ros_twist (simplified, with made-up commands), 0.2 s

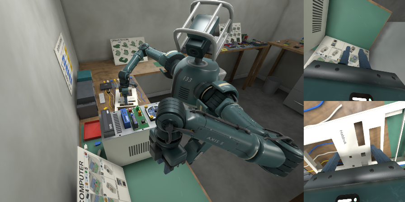R 361 -349 53, 0 0 -100, 21 98 0, 94. L 400 390 326, 0 0 -100, -14 99 0, 27. Base. Camera 534 601 759, -30 -74 -60, -93 37 2

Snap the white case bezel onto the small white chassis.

right_twist: {linear: {x: 0.000, y: 0.000, z: 0.000}, angular: {x: 0.00, y: 0.00, z: 0.00}}
right_gripper: {position: 0.085}
left_twist: {linear: {x: 0.000, y: 0.000, z: 0.000}, angular: {x: 0.00, y: 0.00, z: 0.00}}
left_gripper: {position: 0.027}
cmd_vel: {linear: {x: 0.000, y: 0.000}, angular: {z: 0.00}}
